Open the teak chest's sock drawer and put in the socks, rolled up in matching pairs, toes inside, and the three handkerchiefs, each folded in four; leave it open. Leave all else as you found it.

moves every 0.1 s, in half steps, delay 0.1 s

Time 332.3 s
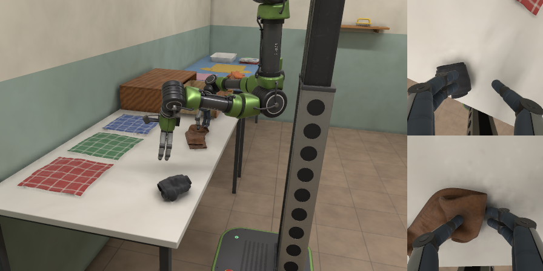C522 R501657671490598483550520584042t500470646i512529647m488529647e579584641 L467629528487599498485500599060t500539646i512462647m488462646e558584540

R499500496495500503500t500508498i500494498m500494498
R499500496495500503500t500517495i500487497m500487497
R499500494495500503500t500528488i500478492m500478492
R499500494495500503500t500528486i500477491m500477491
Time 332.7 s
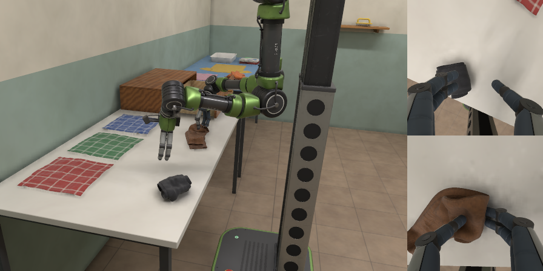C522 R501658671488597480550524584027t500478644i512522645m488522645e578584642 L467629528487599498485500599060t500539646i512462647m488462646e558584540

R499500496493500504500t500521490i500481493m500481493
R499500496491500506500t500513495i500487496m500487496
R499500494488500509500t500509497i500490498m500490498
R499500494484500510500t500515493i500485495m500486495
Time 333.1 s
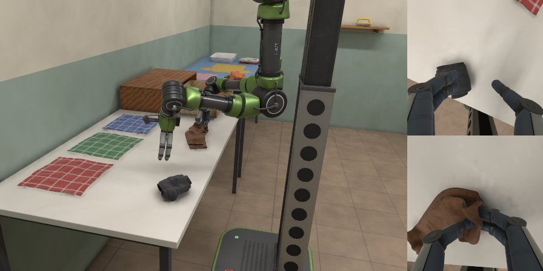C522 R500658670486596476549528583000t500493639i512511642m488510642e577584642 L467629528487599498485500599060t500539646i512462647m488462646e558584540

R499500494482500510500t500517492i500484494m500484494
R499500494482500510500t500518491i500483493m500484493
R499500494486500509500t500519489i500483492m500483492
R498498492495500503500t500520489i500482492m500482492
